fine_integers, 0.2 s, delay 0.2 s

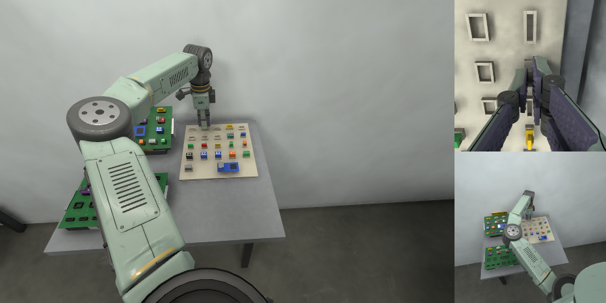R 853 -100 38, 0 0 -100, 98 -21 0, 4. Base. Camera 233 -21 529, 67 -18 -72, -26 -96 0
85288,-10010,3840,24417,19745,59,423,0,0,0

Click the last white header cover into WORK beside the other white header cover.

85289,-10007,4437,24414,19750,70,0,-9,17,0
